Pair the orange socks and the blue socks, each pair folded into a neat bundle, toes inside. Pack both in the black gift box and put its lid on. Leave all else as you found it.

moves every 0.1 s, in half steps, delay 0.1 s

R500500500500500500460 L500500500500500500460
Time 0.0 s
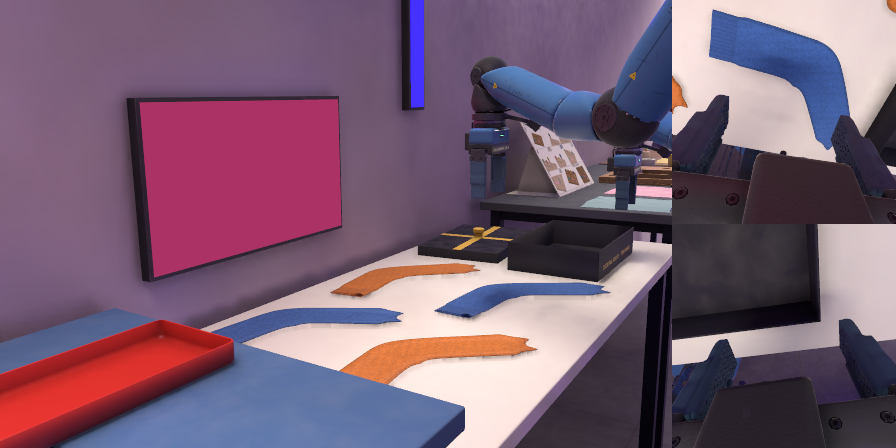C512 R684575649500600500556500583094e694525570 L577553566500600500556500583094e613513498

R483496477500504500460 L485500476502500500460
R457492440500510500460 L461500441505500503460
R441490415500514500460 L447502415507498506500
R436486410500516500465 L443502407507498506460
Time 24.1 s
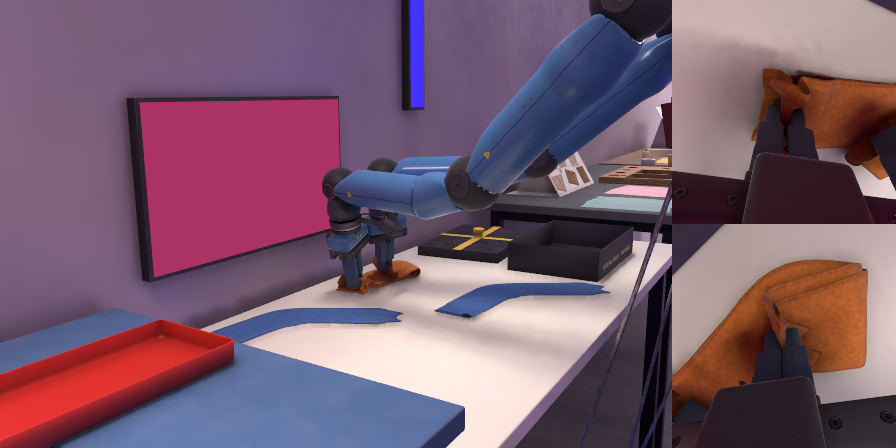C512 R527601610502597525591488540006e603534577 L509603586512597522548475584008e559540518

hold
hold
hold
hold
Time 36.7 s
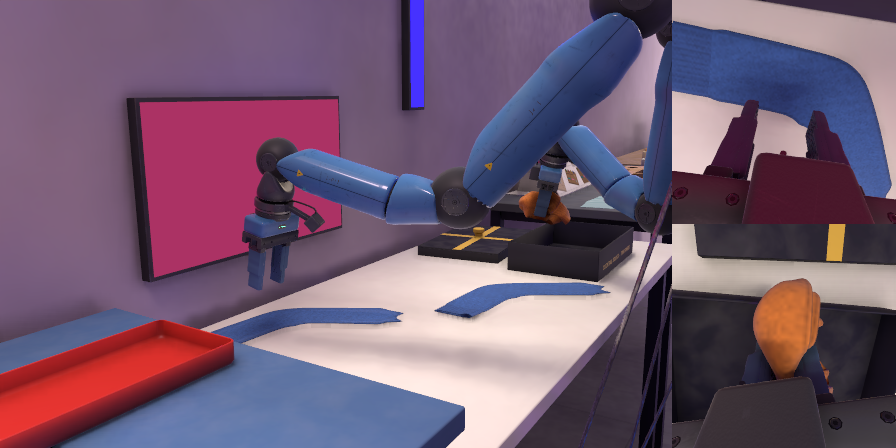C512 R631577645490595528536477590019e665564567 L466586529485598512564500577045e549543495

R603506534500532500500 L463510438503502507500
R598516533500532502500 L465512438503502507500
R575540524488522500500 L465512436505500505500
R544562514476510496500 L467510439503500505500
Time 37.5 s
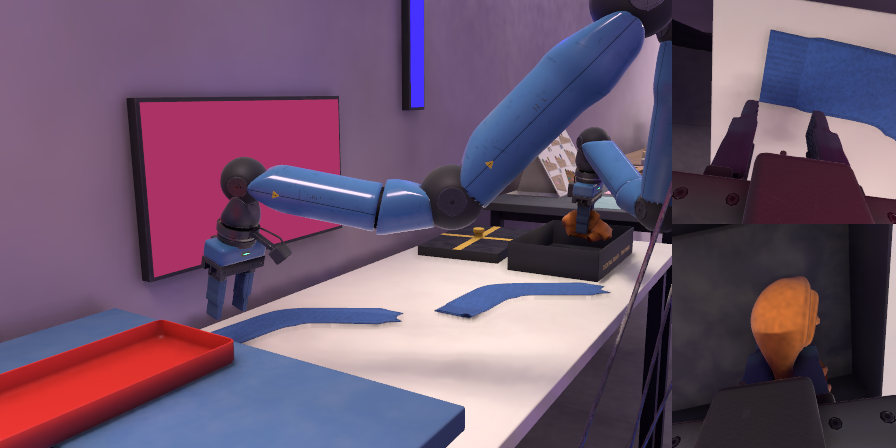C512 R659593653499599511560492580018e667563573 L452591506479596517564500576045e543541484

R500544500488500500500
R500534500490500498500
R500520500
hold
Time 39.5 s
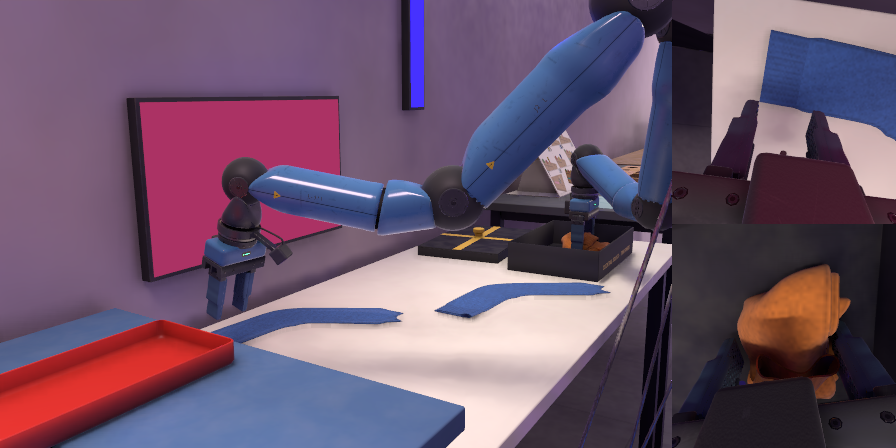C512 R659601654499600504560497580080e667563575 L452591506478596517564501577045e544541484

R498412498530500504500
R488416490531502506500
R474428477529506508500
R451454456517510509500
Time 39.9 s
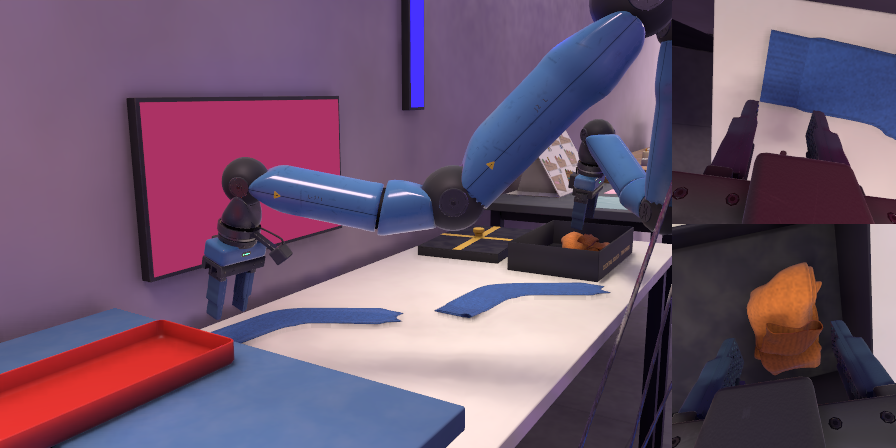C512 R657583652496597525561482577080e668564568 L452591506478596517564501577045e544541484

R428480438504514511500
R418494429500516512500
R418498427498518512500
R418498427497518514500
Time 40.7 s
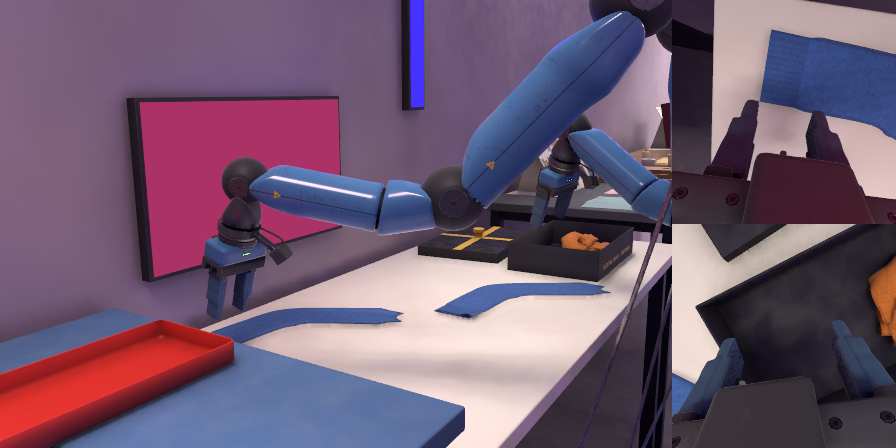C512 R624578623488594531580491559080e675563552 L452591506478596517564501577045e544541484

R416500427497518514500
R416504429496518511500
R416508427492516509500
R416512427490516508500
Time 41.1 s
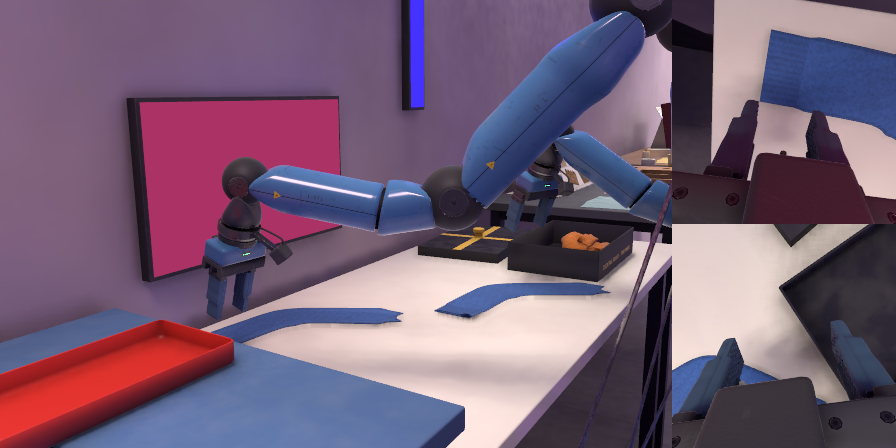C512 R606578608484593532588499548080e677563556 L452591506478596517564501577045e544541484

R416514427488516510500
R416514427486514510500
R416514427482514507500
R416514427483516505500
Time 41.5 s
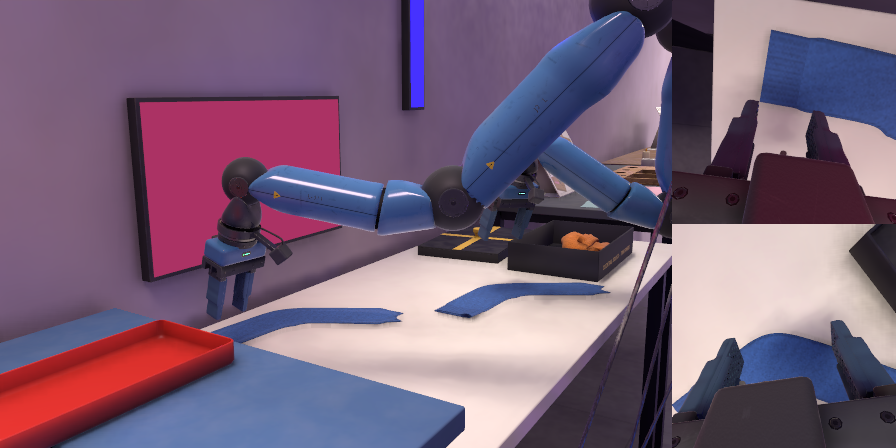C512 R588581592481595526592508537080e668564561 L452591506478596517564501577045e544541484

R416512427483516505500
R416512427481514504500
R414512427479514502500
R416512427480514496500
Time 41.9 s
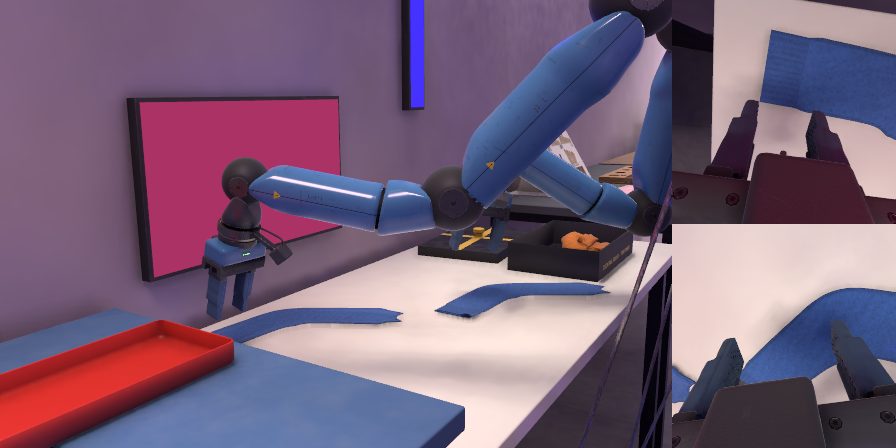C512 R569584576481597516596515525080e654563562 L452591506478596517564501577045e544541484

R418512427481516492500
R418512427482516486500
R418512427483514484500
R418510429485514485500
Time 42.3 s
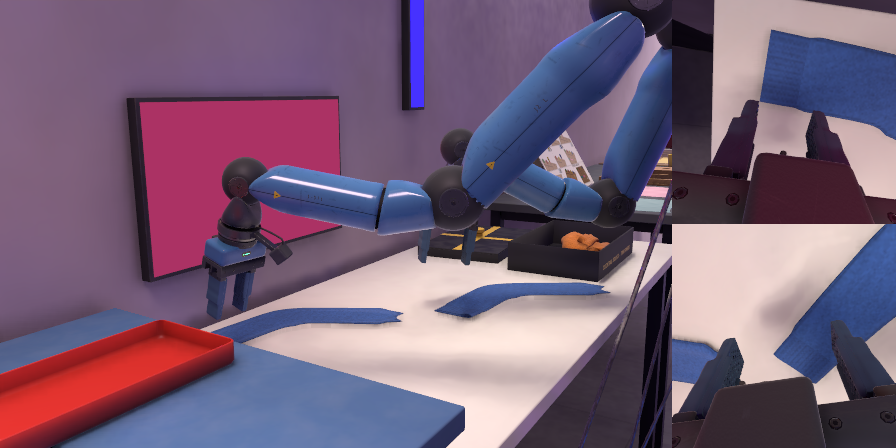C512 R551586561490599504599510512080e635557560 L452591506478596517564501577045e544541484

R418510429486516487500
R420510430485516491500
R423508432487516495500
R430508440488514500500
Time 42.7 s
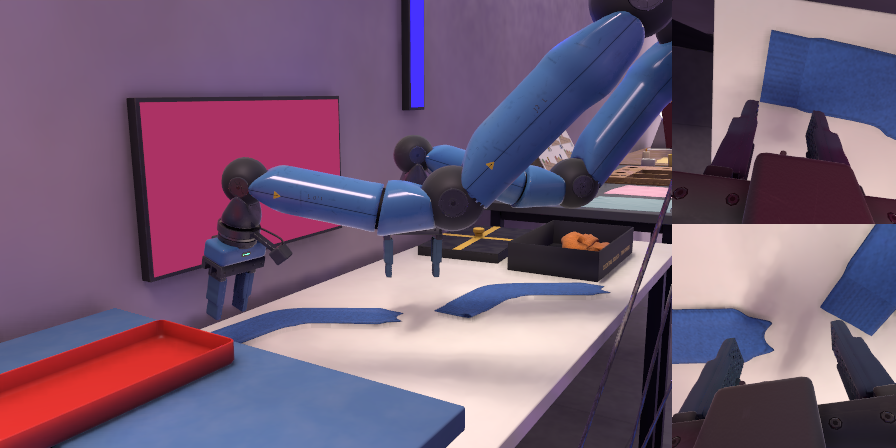C512 R534589546498600495600502499080e615546556 L452591506478596517564501577045e544541484

R437508445490514500500
R446506453490512500500
R453504460492510500500
R472502476
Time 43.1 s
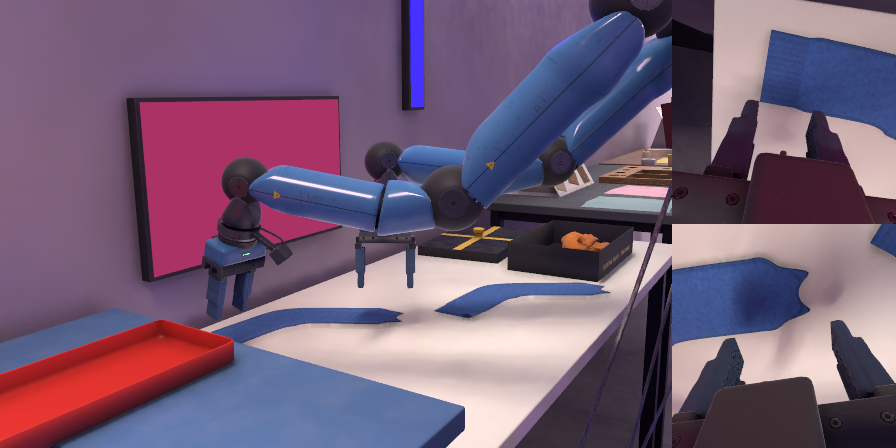C512 R521591535498599488599500490080e602535552 L452591506478596517564501577045e544541484

R490500490
R500500498498500500500
hold
hold
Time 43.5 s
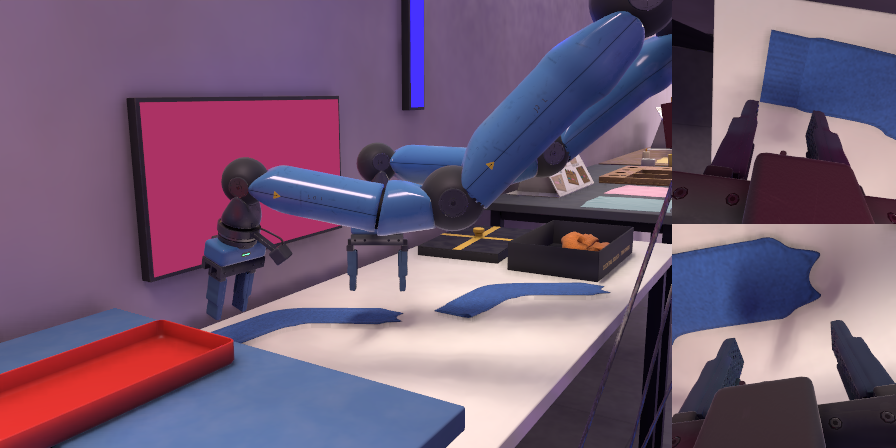C512 R518591533498599486599500488080e598530551 L452591506478596517564501577045e544541484

R501520516500500502460 L485518515500500500491
R502538531500500500460 L468538527
R502544533500500500460 L466542528
R499538526 L473538523500502500500
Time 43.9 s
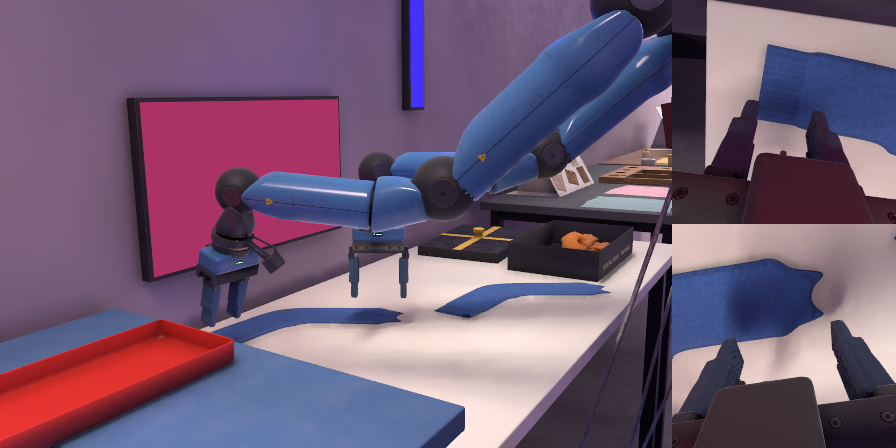C512 R519596537498599486599500488077e599531553 L448596510479596517564500577045e540538485

R503536515500500500468 L485534513
R503530507 L495530505
R500524502 L500526500
R500520500 L500520500
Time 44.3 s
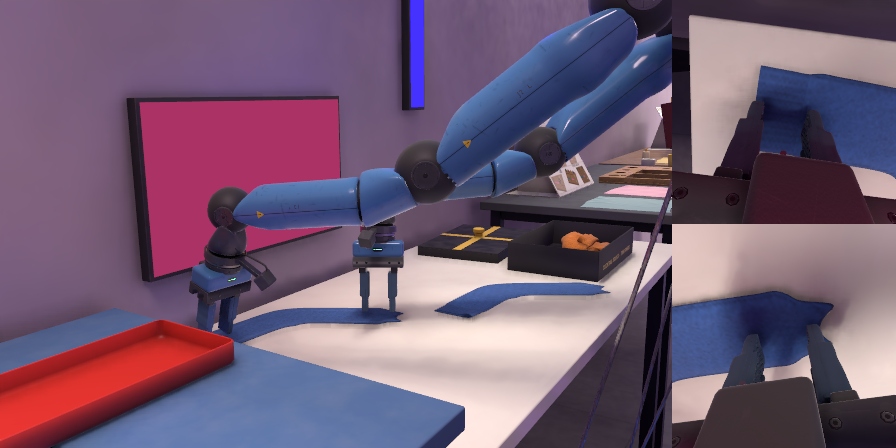C512 R519604540498599486599500488040e598531555 L445604512479596518565500576036e535532488

R500512500 L500512500
hold
hold
hold
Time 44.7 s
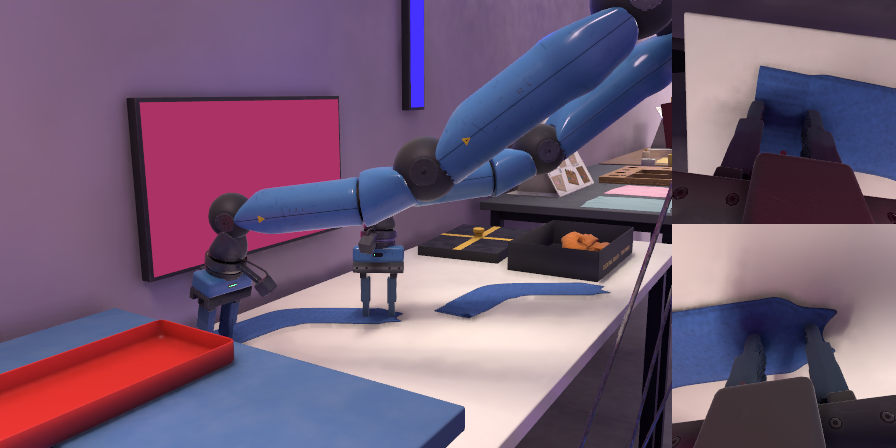C512 R519606540498599486599500488037e597529555 L445605512478596518565501576036e534531488

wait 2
R494504501500502500490 L507506505500500500490
R485504501500502500490 L510506510500500500490
R481506503500500500490 L514506513500500498490
R481504503500500500490 L513506515
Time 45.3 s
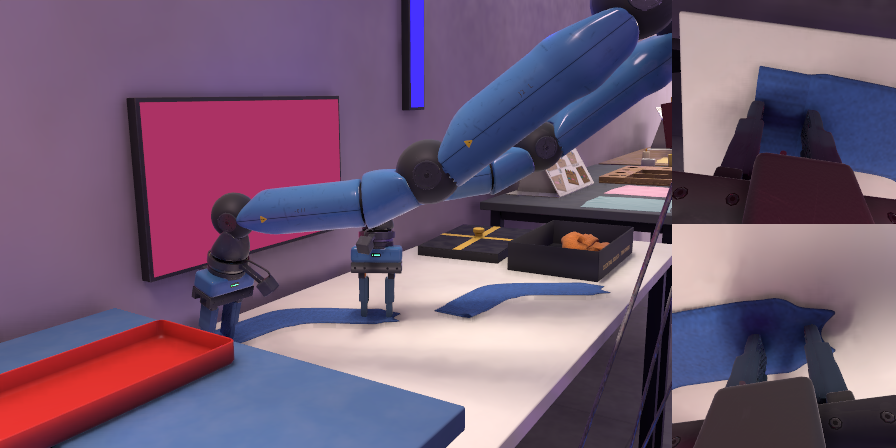C512 R517606540498599486599501487030e595527554 L446605513478596518565501576036e535532488

R489504502500500500490 L508506510500500498490
R496504501500500500490 L503506505500500498490
R500504502500500500490 L502506500500500500492
L502506500500500500492
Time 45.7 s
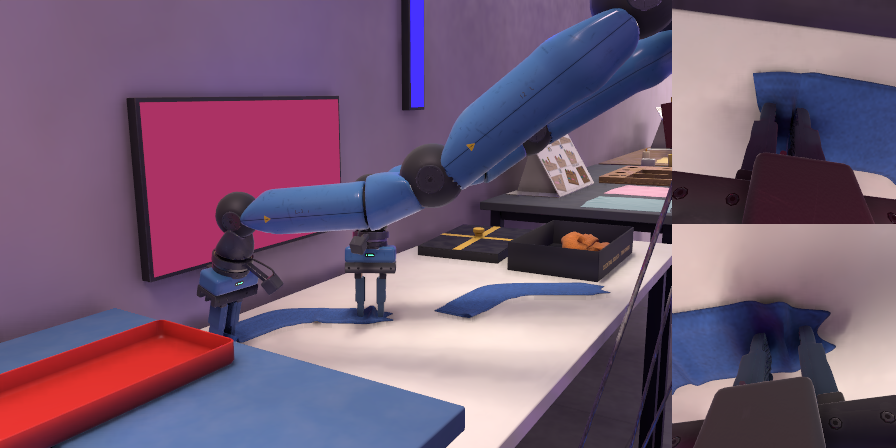C512 R515606540498599486599501487027e591520554 L447605515479596518565500576016e536533489

R500504500500500500491
R500504500500500500491
R500504500500500500495
hold
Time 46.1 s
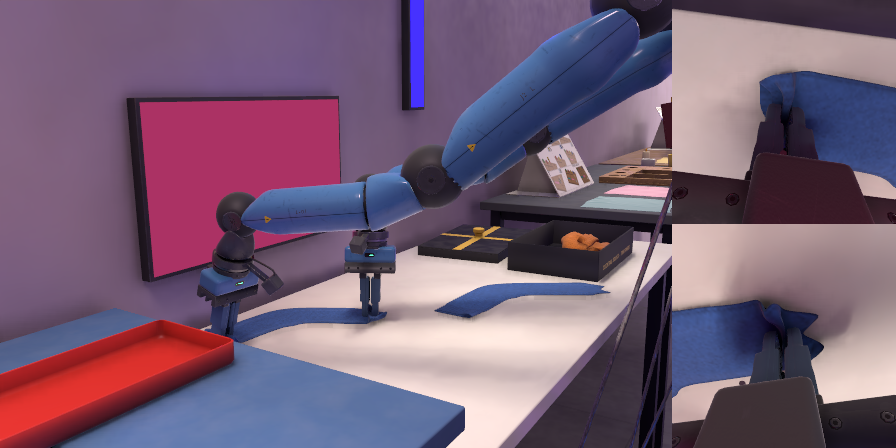C512 R515606540497599486599501487008e591520554 L447605515478596518565501576008e537534489

hold
hold
R504494503498500502500 L506496503
R507484503499500506500 L509486504
R511478504499500508500 L509478506500500500495
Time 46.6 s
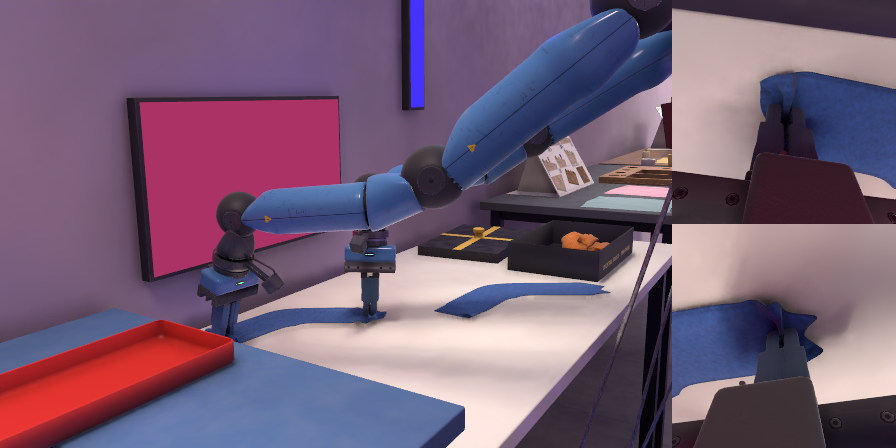C512 R515605540497599486599502487002e593523555 L448605515479596518565500576008e537534489

R513472505499500508500 L511472506
R520452510500500502500 L520452510
R532430514501500492500 L532432514
R545430523501500494500 L547430523
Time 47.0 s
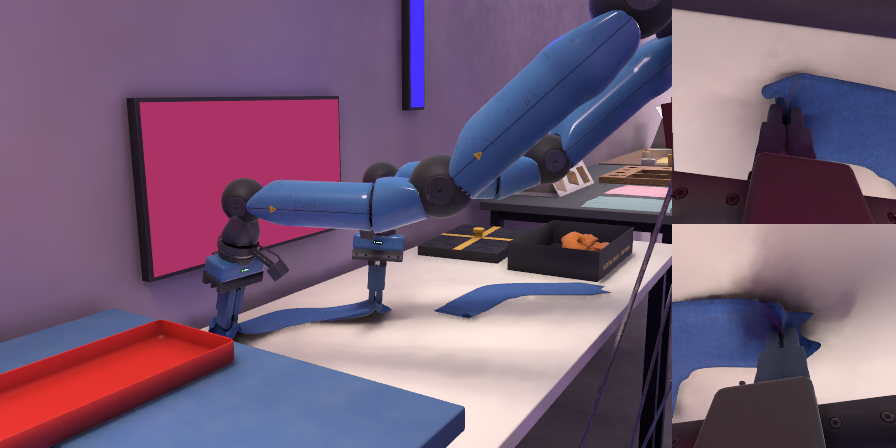C512 R518598542492599485599506487002e602535556 L451598517478596518565500576004e541538489

R558442529501500504500 L560442530
R571454536500500512500 L571454536
R580462540501500516500 L580460540
R586466543501498518500 L586464543
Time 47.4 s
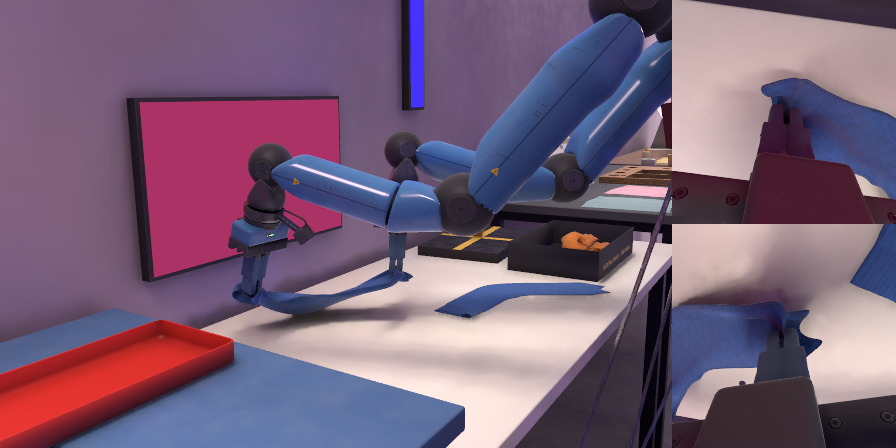C512 R530585548489598486599509487002e614546559 L463585523478596518565501576004e551546490

R586468543500498520500 L586468543
R586468543500500520500 L585468545
R586468543500500520500 L585468545
R567474533499500516500 L565476533
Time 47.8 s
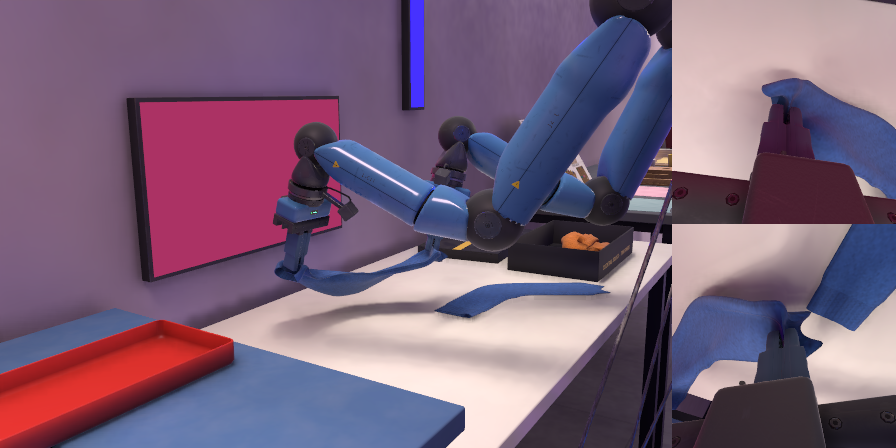C512 R549578557474596486596524488002e635558562 L481577532478596518565501576004e562552492

R532488516 L532490516
hold
L498502500
hold
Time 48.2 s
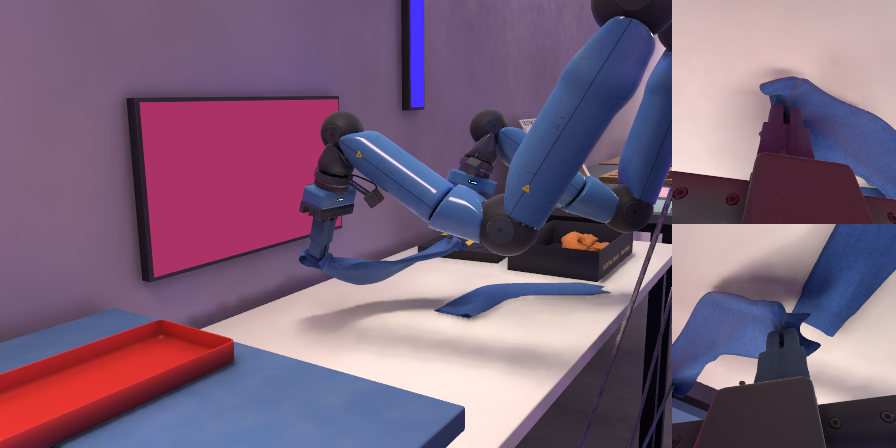C512 R558574561467593486594531488002e644561563 L490574536478596518565501576004e566554493

hold
hold
L502496502
hold
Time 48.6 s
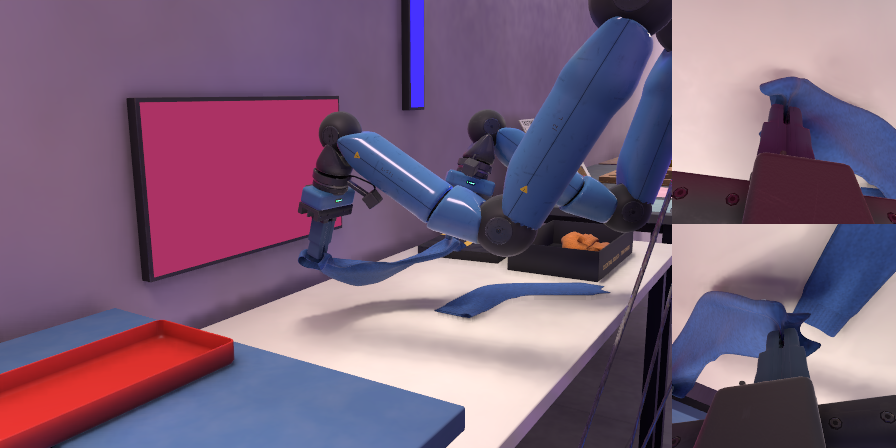C512 R557574561468594486594531488002e644561563 L490574536479596518565500576004e566554493

L500500500
hold
hold
hold
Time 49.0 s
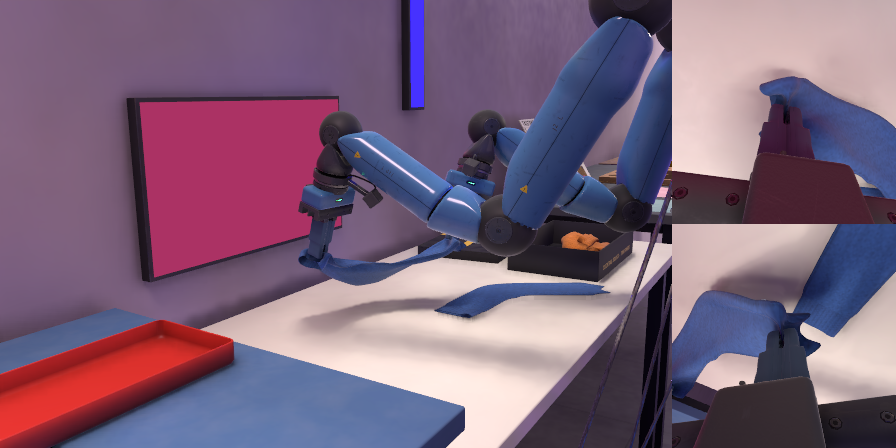C512 R557575561468594486594531488002e644561563 L490574536479596518565500576004e566554494

hold
R502494500 L500494500
R500482500e502482500 L500482500e500482500
R500466500e502464498 L500466500e500464500
R500454498e500456500 L500454500e498456500
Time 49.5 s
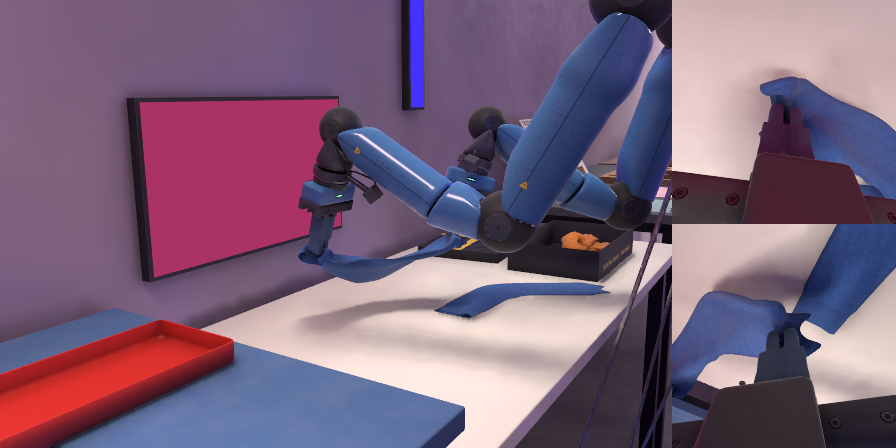C512 R557572561468594486594531488002e644559563 L490571536479596518565500576004e566553494

R502450498e498458500 L502448498e496456501
R500450500e498458500 L500450500e498458502
R500454500e498458500 L500456500e498458500
R500458500e500460500 L500460500e500460500
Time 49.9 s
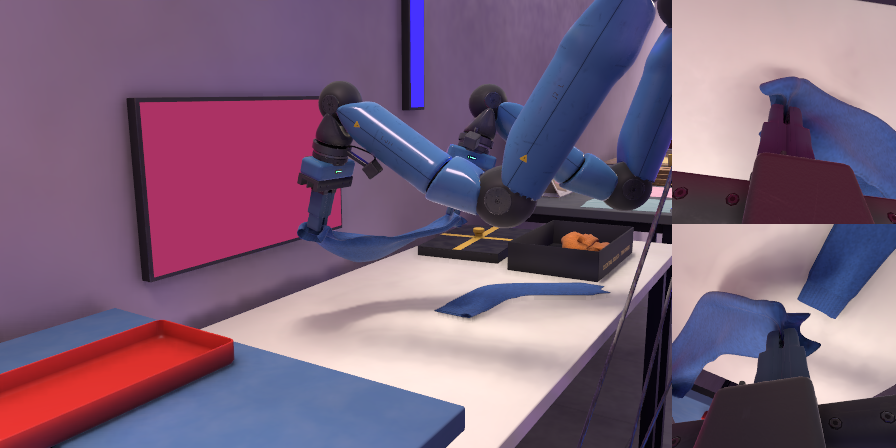C512 R557561561468594486594531488002e644550563 L490560536478596518565500576004e566543494

R500460500e502460500 L500460500e500460500
R500460500e502460500 L500460500e500460500
R500462500e504460499 L502462500e502460498
R500472500e508462500 L502472500e505462497
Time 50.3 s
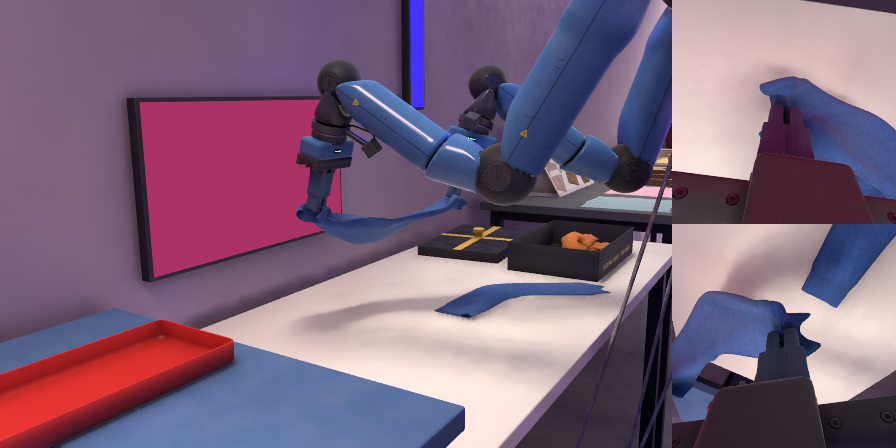C512 R557552561468594486594531488002e643541563 L490552536478596518565500576004e566534494

Re508478500 L500486498e505478497
hold
L500500500
R500496500
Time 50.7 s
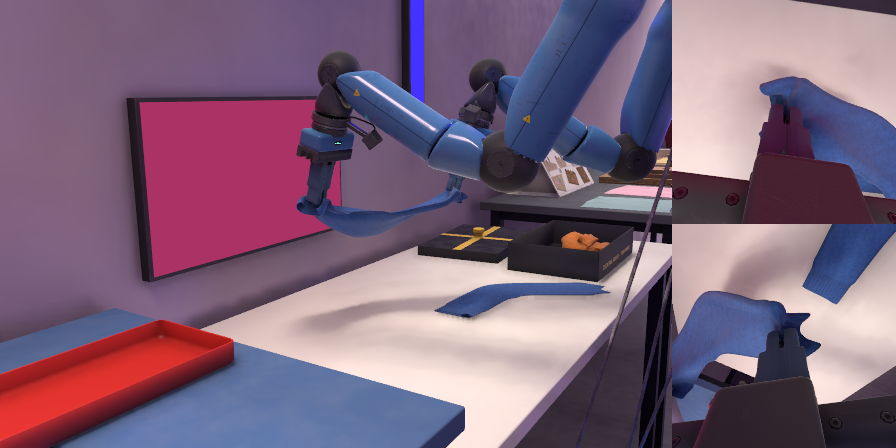C512 R557550561468594486594531488002e645535563 L490549536479596518565500576004e566529493

hold
hold
hold
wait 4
R539516520503500496500 L539516520
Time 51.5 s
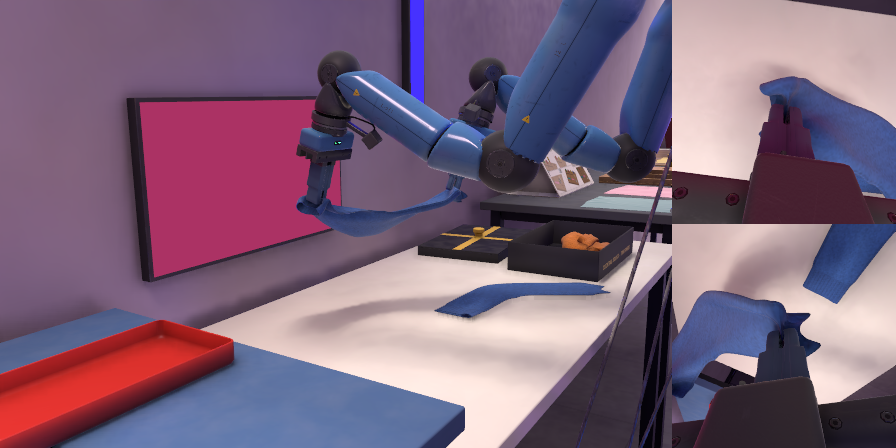C512 R557549561468594486594531488002e644536563 L490549536479596518565500576004e566529494

R578532541503500493500 L578530537
R595536549501500492500 L597534545500498500500
R595536549502498490500 L597534545
R593538548504498491500 L593536544
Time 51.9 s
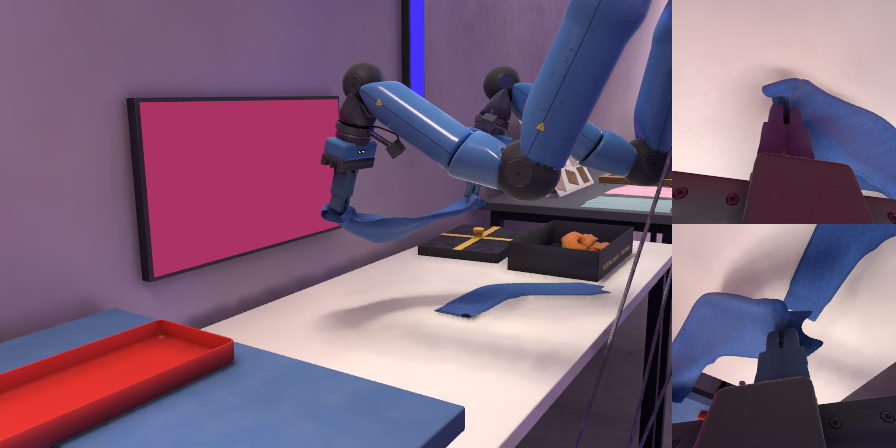C512 R570555568472595487596527488002e656538563 L504555543478596518564500577004e576533493

R589538545504500491500 L589538543
R587536545504500489500 L589538543500498498500
R589536547504498489500 L589538543
R591538548504498489500 L591536544
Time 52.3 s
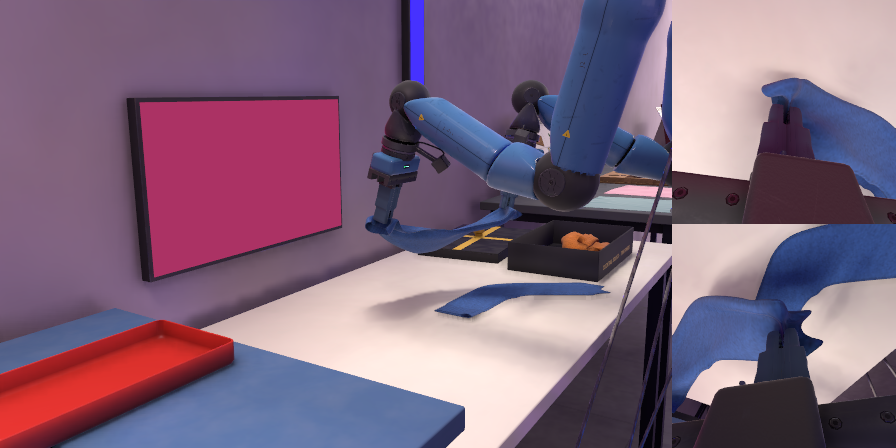C512 R591563578479597489597520489002e672539560 L524563552478596517563501577004e589536489

R593538546504500491500 L591534544502500500500
R591538546504500491500 L592538542
R586542539504500489500 L589544535500498498500
R571558511499500482500 L571558510497498495500
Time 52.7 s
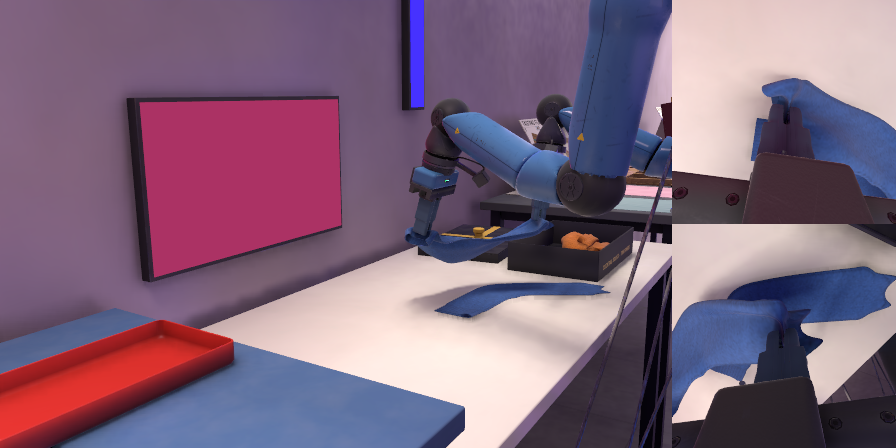C512 R611572588485598490599514491002e683537551 L544571562478596517563500578004e597538486

R554572482496500479500 L553572479496500491500
R535574466499498485500 L536576462494500489500
R522570457503498493500 L522570457494500491500
R518562459505500497500 L516562458494500491500
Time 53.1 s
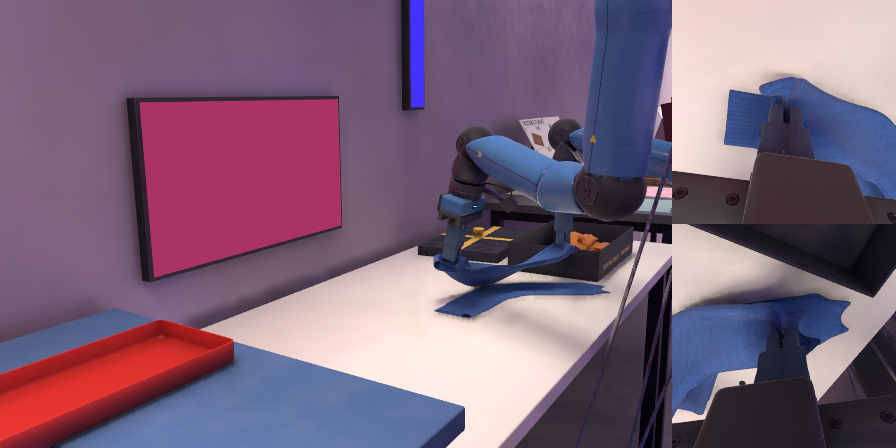C512 R623586586498599489600501491002e689535546 L557586559483598514562500578004e601539479

R515554464504500501500 L515556464493500493500
R511546474504500501500 L513548472495500495500
R510540480504500501500 L510540478495500493500
R505532485 L505532485495500493500
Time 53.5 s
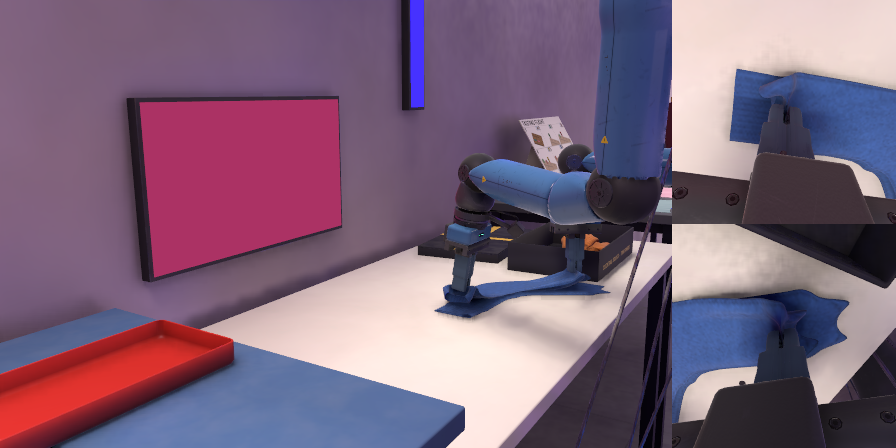C512 R627598578499600493600500491002e697533545 L560598551488599509562500578004e603539475

R504526489502502500500 L502526490497500495500
R501514494 L501514494
R500504498
hold
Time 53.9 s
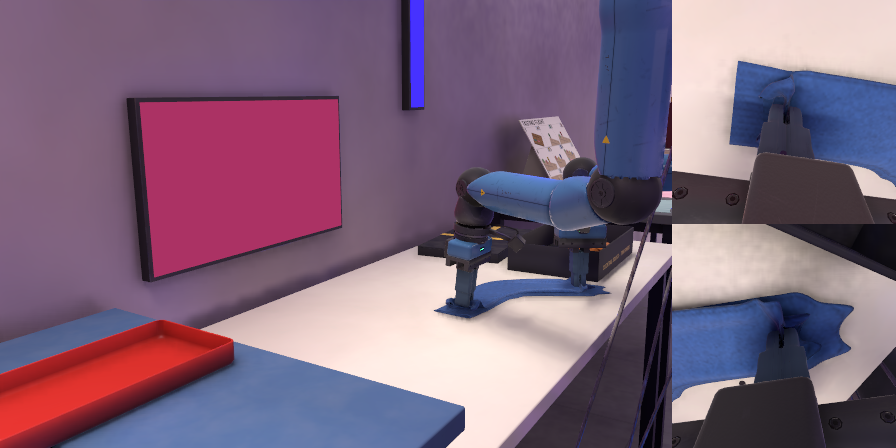C512 R627604576499600494600501491002e700532546 L561604549492599507562500578004e603539474

L500500500498500500500
hold
hold
hold
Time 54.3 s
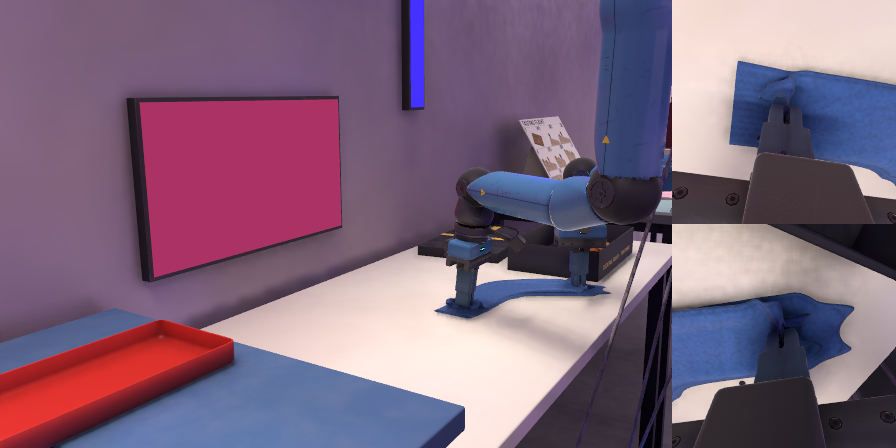C512 R628604576499600494600501491002e700532546 L561604549492599506562500578004e603539475

hold
L500500500
L498502500
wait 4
R510498500504500503538 L493498493499500494539
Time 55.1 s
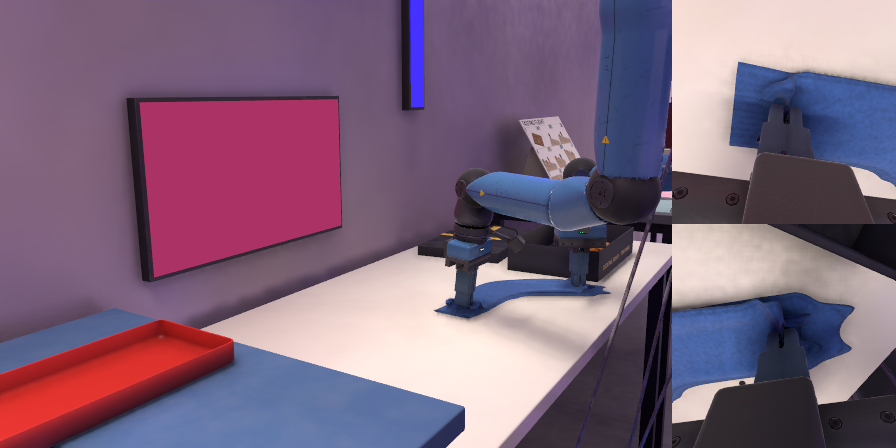C512 R627604576499600494600501491002e700532546 L561604549492599506562500578004e603539475

R519498497507500505500 L487498483498502487500
R521500498509500508500 L487500481499502484500
R518502499509500508500 L489504484499502485500
R513508498 L494510491498500491500
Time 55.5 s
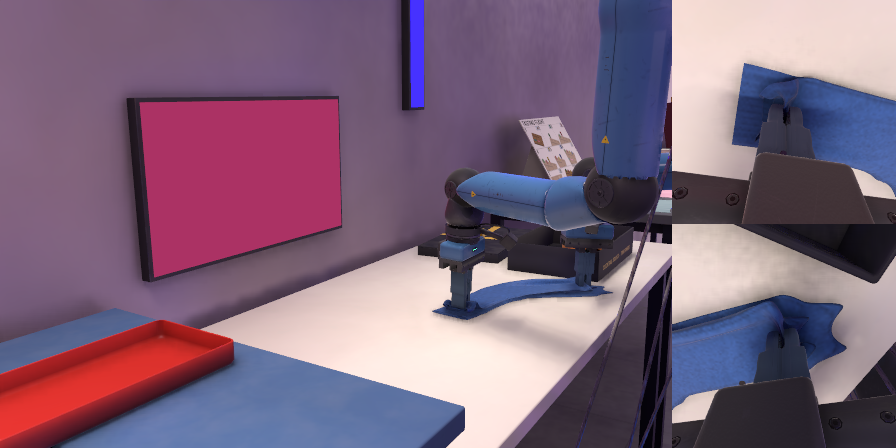C512 R631604575495600499599504491009e705530544 L559604546500600506563496578010e602539476

R504512499 L496512497
R500510500 L500508502
L500506500
hold
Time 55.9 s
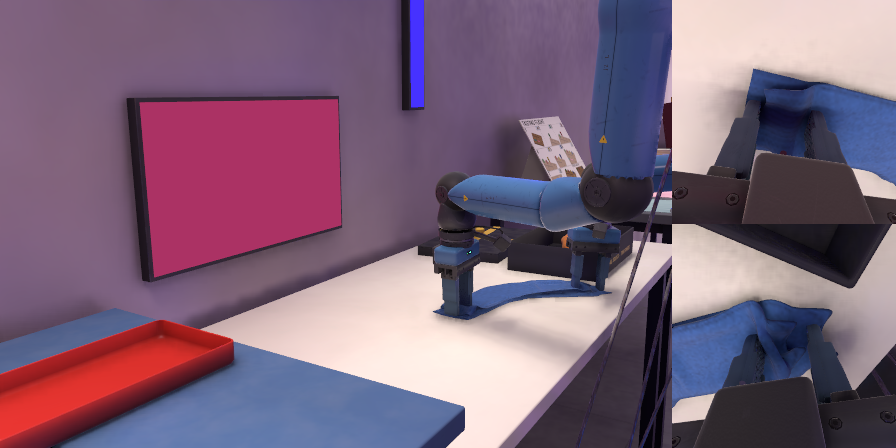C512 R632606575493600501599507491040e707528544 L558606545504600505563494578042e601539477

hold
R491504502500502500490 L505506507500500498490
R483506503500502500490 L510508514500500498490
R477504502500500500490 L515508517500500500490
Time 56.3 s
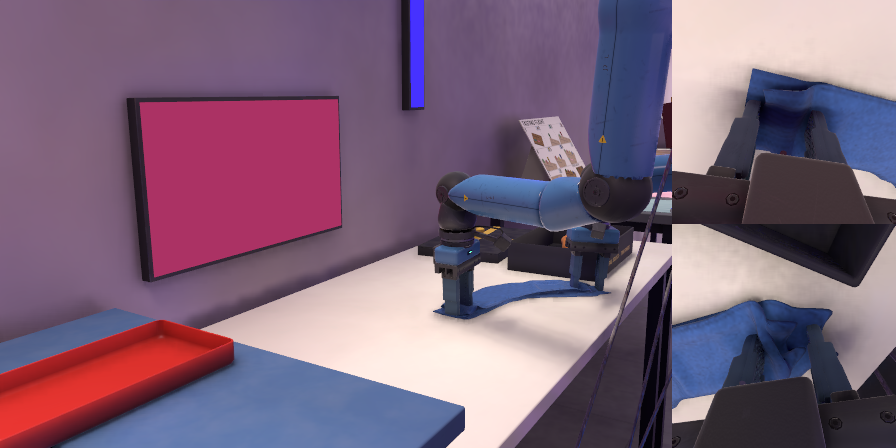C512 R631606575493600501599507490041e707529544 L558606546504600504563494578043e601539478

R477504502500498500490 L515508517
R485504503500500500490 L510508512
R494504501500500500490 L505506505502500498490
R498504500500500500490 L504506501502500498490
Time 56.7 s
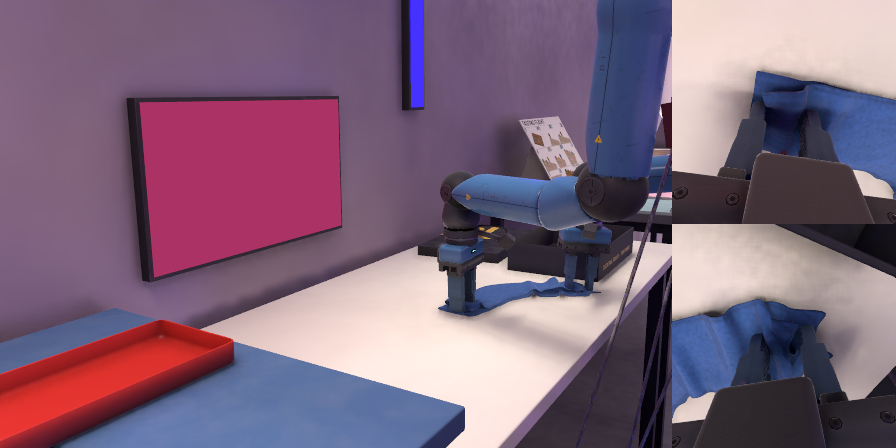C512 R628606576493600501599507490031e704530547 L561606549503600504563495578033e601539479

R500504500500500500490 L502508500500500498490
R502504500500500500490
R502504500500500500490
R502504500498500498490 L502506498500500500490
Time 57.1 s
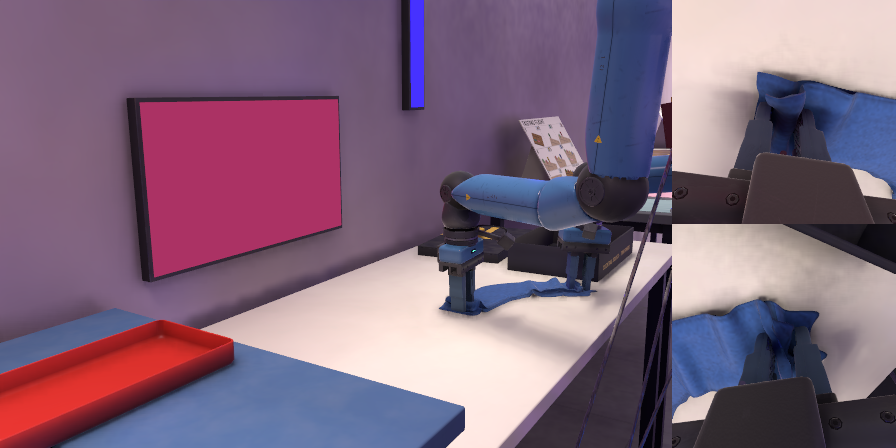C512 R627606576493600501599507490018e704530547 L561606549504600505563494578023e601539479

R502504500498500498494 L502506498500500500490
R502504500500500498494 L500506498500500500493
L500506498500500500493
hold
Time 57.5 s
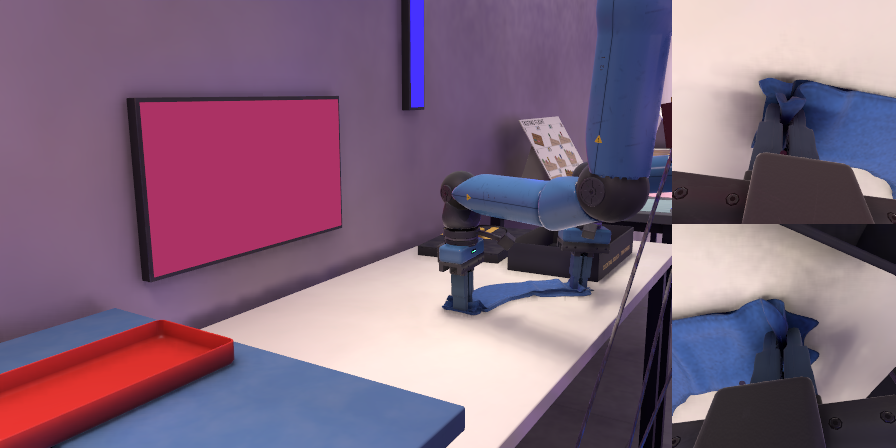C512 R627606576493600501599507490007e704530547 L561606549504600505563494578009e601539479

hold
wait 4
R490486498499496494500 L502502498505500495500
R476466496498494489500 L502498498510500490500
R460452494499492485500 L500494500514500488500
